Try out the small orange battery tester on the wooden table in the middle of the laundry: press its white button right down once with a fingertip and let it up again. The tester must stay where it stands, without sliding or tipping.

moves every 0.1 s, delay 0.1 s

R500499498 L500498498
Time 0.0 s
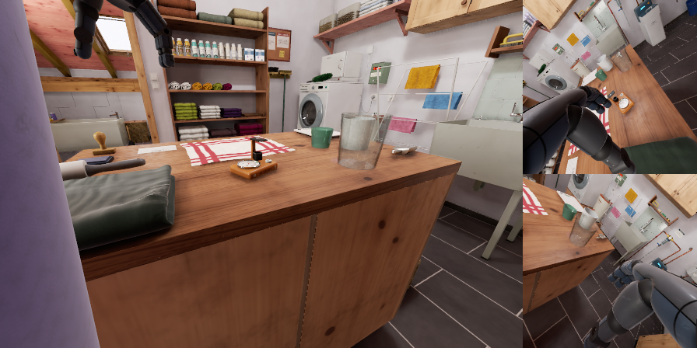C523 R546489281500600500573500568083t517489604i526592607m507592607e583447212 L454486330501600500427501432083t517511604i526408607m507408607e385496309

Lt509494502i500497499m500497499
Lt536472499i500489497m500489497
Lt551446486i500473488m500473488
Lt541426469i500472486m500472486
Lt505423459i500477485m500477485
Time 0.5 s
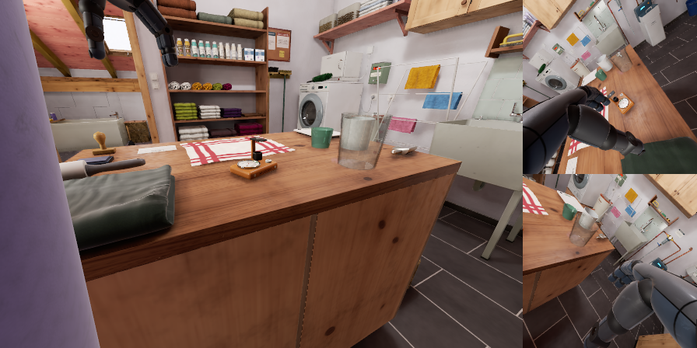C523 R546489281500600499573500568083t517489604i526592607m507592607e583447212 L454485330501600500427501432072t559479601i526391601m507391601e385496309

Lt484446469i500488490m500488490
Li500492493m500492493
Lt488491496i500495495m500495495
Lt495497498i500496496m500496496
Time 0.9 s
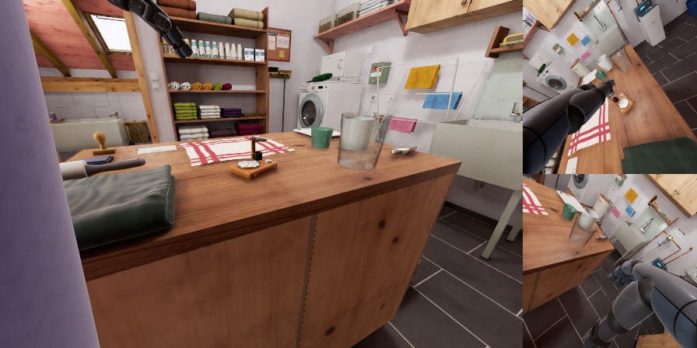C523 R546489281500600499573500568083t517489604i526592607m507592607e583447212 L454485330501600500427501432026t554414565i526373588m507373588e385496309

L503500500500499500500
L508502501499498500500
L519507503498495500500i500499499m500499499
L531512506496491499500
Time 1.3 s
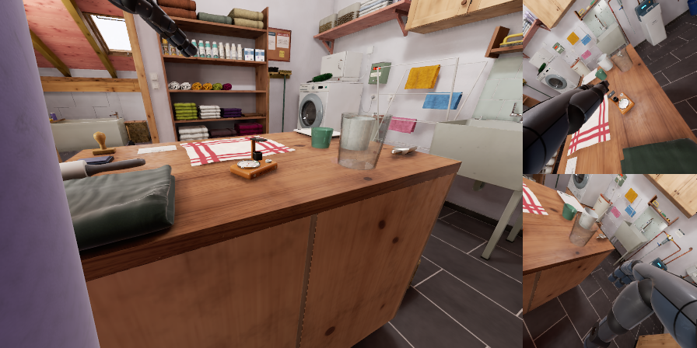C523 R546489281500600499573500568083t517489604i526592607m507592607e583447212 L456487331501600499428500430027t551412563i526370585m507370585e385493310

L541518507495488499500t500499500i500499499m500499499
L545522507494487499500
L546526507494486499500
L546528507494486499500
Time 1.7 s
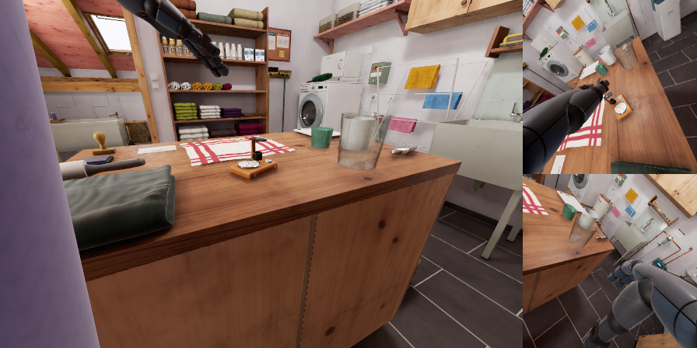C523 R546489281500600499573500568083t517489604i526592607m507592607e583447212 L474495334502600491441493419027t552412563i526369584m507369584e390478318

L545530507494486499500
L543532507494486498500e539460521
L539533509494486498500e543469519
L536534510494486499500e544478518
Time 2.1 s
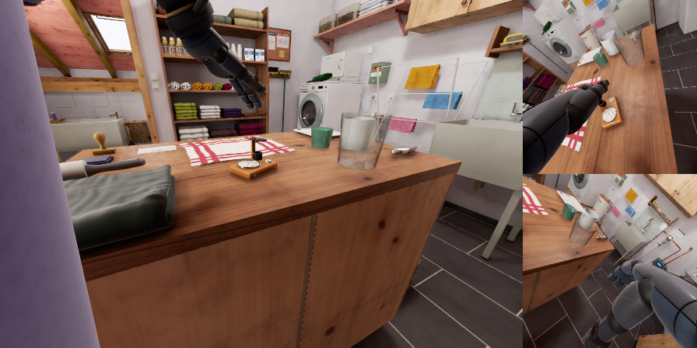C523 R546489281500600499573500568083t517489604i526592607m507592607e583447212 L492509337505598482459485410027t552412563i526369584m507369584e405461326

L530533511495487499500e542487515
L523532511495488499500e535495512
L515527511496490499500e527500509
L508521510497492499500e518503506
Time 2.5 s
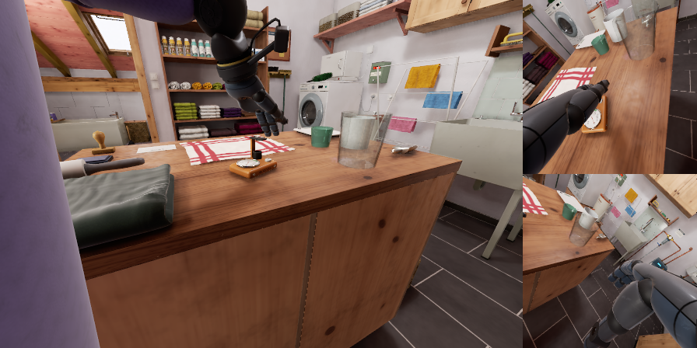C523 R545488281500600499573500568083t517489604i526592607m507592607e583446212 L503521342509597476475479406027t552412563i526369584m507369584e418457330

L503514507
L500509504
L500502501500500500500
L500500499
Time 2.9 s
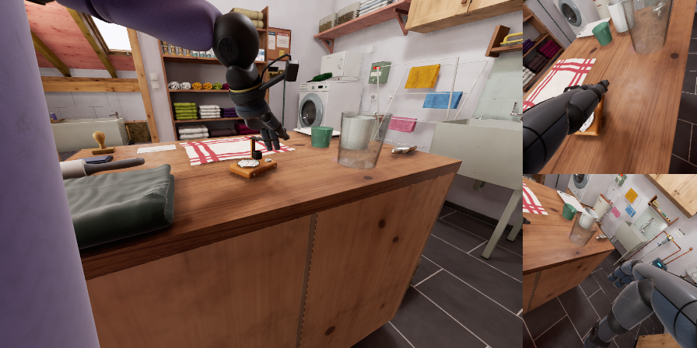C523 R545489281500600499573500568083t517489604i526592607m507592607e583446212 L506529346512596473482476405027t552412563i526369584m507369584e422459332

hold
hold
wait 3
L499497498
L499496497
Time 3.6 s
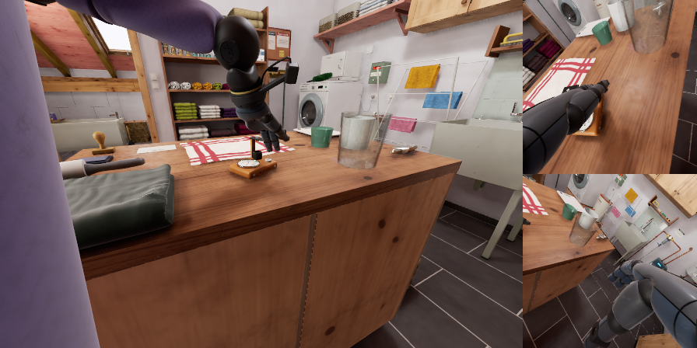C523 R545489281500600499573500568083t517489604i526592607m507592607e583446212 L506529346512596473482476405027t552412563i526369584m507369584e423459332

hold
hold
hold
L500502502
L500506504
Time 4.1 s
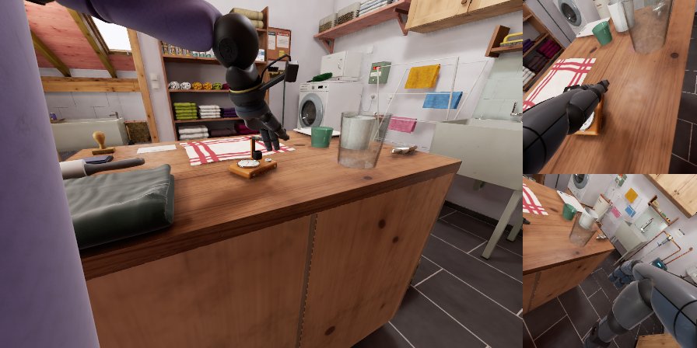C523 R545489281500600499573500568083t517489604i526592607m507592607e583446212 L505529346512596473482476405027t552412563i526369584m507369584e422459332

L500510505e507501502
L500512504e507496501
L500511502e508495501
L499509500e507498501
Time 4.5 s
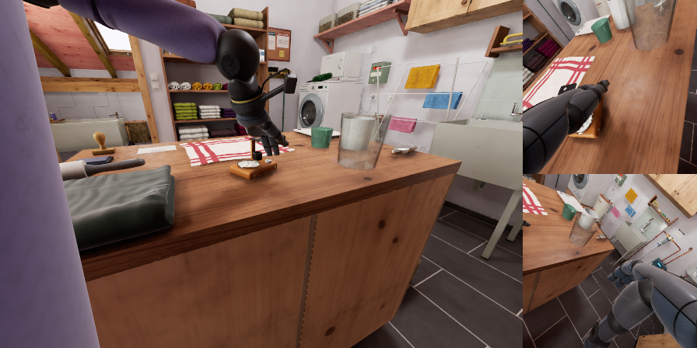C523 R545489281500600499573500568083t517489604i526592607m507592607e583447212 L505535348512596473482476405027t552412563i526369584m507369584e425459332

L499507498e506498501
L499508496e505503502
L499507495e504502501
L499506495e504502501
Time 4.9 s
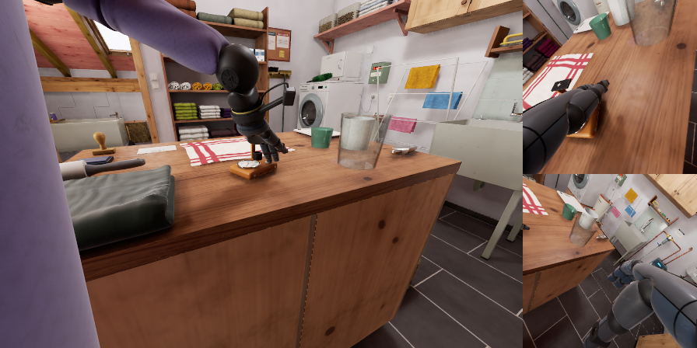C523 R545489281500600500573500568083t517489604i526592607m507592607e583447212 L506538348512596474482476405028t552412563i526368582m507368582e426458333

L499505496m500501501
hold
Lm500502503
R500499499 L499503497m500503503
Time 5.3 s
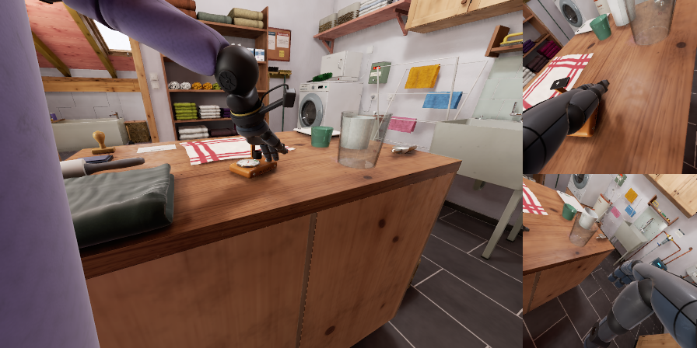C523 R545488281500600499573500568083t517489604i526592607m507592607e583446212 L505538348513596476482478404029t552412563i526367581m507367581e426458333

hold
L499500499m500504504
L499496501i500503504m500505505
L500491501m500506506
L500486500m500506506
